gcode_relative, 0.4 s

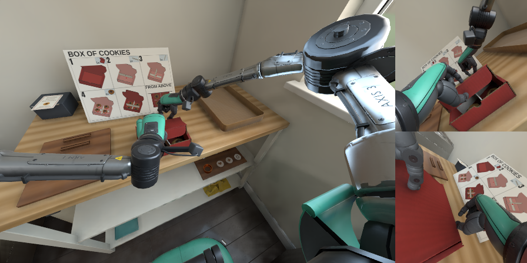R 622 -70 56, 15 22 -96, 54 80 26, 5, tips 14 33 124, 15 62 126, 7 44 75, -10 41 66, -22 39 60. L 483 -37 106, 55 -9 -83, -82 12 -55, 17, tips 15 -23 124, 16 -67 125, 6 -44 68, -10 -41 61, -21 -40 55. Base. Camera 143 -29 432, 66 -27 -70, -34 -94 5

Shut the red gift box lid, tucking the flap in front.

T1 G91 G1 X0.0 Y0.0 Z0.0 A0.0 B0.0 C0.0 S6.6
T1 M100 (thumb) 2.1 -1.1 1.3
T2 G91 G1 X-1.6 Y-0.4 Z-4.2 A-0.7 B-2.7 C-0.1 S15.5
T2 M100 (thumb) 1.0 3.3 -0.1
T2 M100 (index) -1.2 -2.0 0.3
T2 M100 (middle) 0.0 0.1 -2.0
T2 M100 (ring) -0.9 -0.9 -2.1
T2 M100 (little) -0.2 0.0 -1.9
